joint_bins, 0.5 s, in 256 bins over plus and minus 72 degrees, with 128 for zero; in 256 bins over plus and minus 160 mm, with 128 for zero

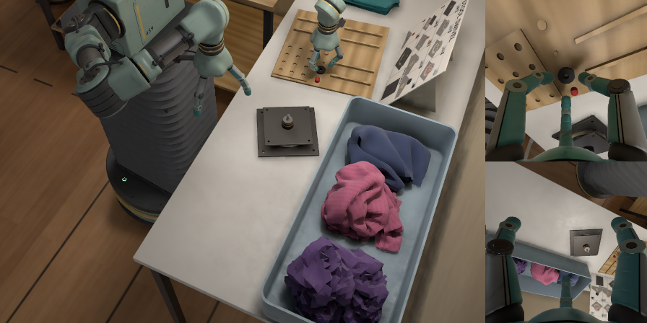R joints 116 38 -85 102 -114 133 110, 443 -181 1117, 0 0 -100, 0 100 0, 142, tips 0 -82 147, 71 41 147, -71 41 147. L joints 89 49 -100 92 -120 95 35, 527 306 835, 0 0 -100, 94 35 -1, 45, tips 0 30 146, 26 -15 147, -26 -15 146. Torso joints 312. Base. Camera 987 -871 2110, -31 46 -83, 84 54 -2

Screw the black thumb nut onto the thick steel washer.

128 128 128 128 128 128 128 255 128 128 128 128 128 128 128 128 128 126 128 128 127 128 126 128 82 128 128 128 128 128 128 128 128 128 128 128 128 128
